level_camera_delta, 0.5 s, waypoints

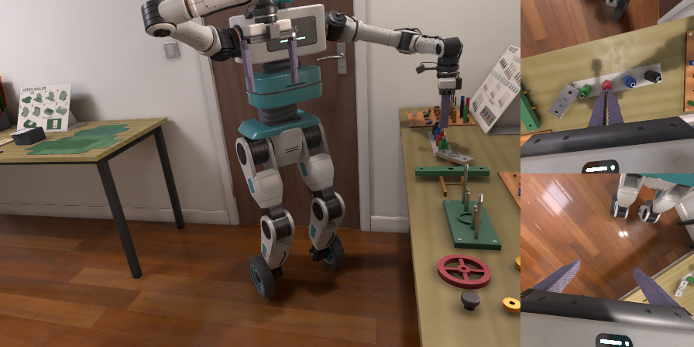R 14 188 1109, 0 100 0, 91 0 42, 128. L 597 438 1295, 0 100 0, 36 0 93, 5. Base. Camera 1264, -5 39 92, 99 13 0

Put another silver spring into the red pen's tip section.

L500508501500500500495 B500500500
